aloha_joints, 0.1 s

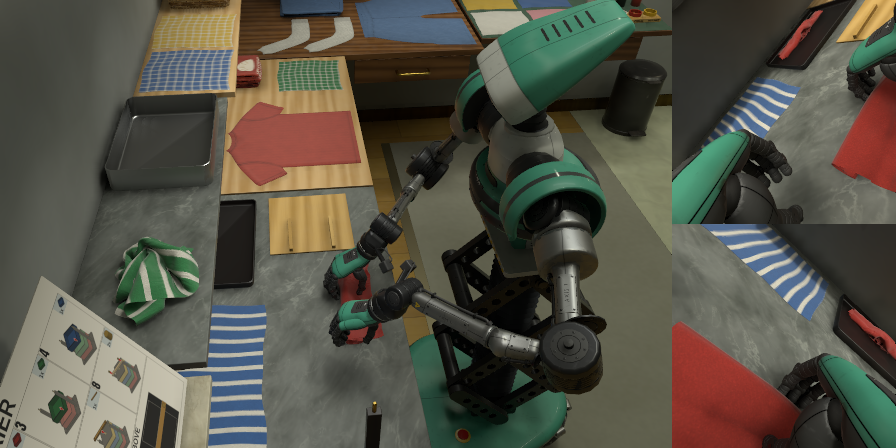R joints 29 20 -60 108 1 -84 59, 428 10 16, -5 0 -100, 100 5 -5, 44, tips 15 17 124, 21 76 126, 4 76 125, -13 77 122, -27 80 109. L joints 39 79 -54 128 53 -47 31, 429 224 111, -2 0 -100, -90 43 1, 33, tips 14 -23 125, 21 -71 125, 4 -71 125, -13 -71 122, -28 -73 109. Torso joints 288. Base. Camera 538 1084 1210, -6 -75 -66, -100 8 0
[0.679, 1.374, -0.948, 2.237, 0.916, -0.828, 0.536, 0.34, 0.014, -0.023, 0.125, 0.021, -0.071, 0.125, 0.004, -0.071, 0.125, -0.013, -0.071, 0.122, -0.028, -0.073, 0.109, 0.508, 0.344, -1.046, 1.879, 0.025, -1.470, 1.036, 0.46, 0.015, 0.017, 0.124, 0.021, 0.076, 0.126, 0.004, 0.076, 0.125, -0.013, 0.077, 0.122, -0.027, 0.080, 0.109, 0.288, 0.000, 0.000, 0.000]

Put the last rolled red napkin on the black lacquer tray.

[0.680, 1.374, -0.948, 2.237, 0.917, -0.828, 0.536, 0.34, 0.015, -0.023, 0.125, 0.021, -0.071, 0.125, 0.004, -0.071, 0.125, -0.013, -0.071, 0.122, -0.028, -0.074, 0.109, 0.508, 0.344, -1.046, 1.879, 0.025, -1.470, 1.036, 0.33, 0.015, 0.021, 0.124, 0.021, 0.074, 0.126, 0.004, 0.075, 0.125, -0.013, 0.071, 0.122, -0.027, 0.073, 0.109, 0.288, 0.000, 0.000, 0.000]
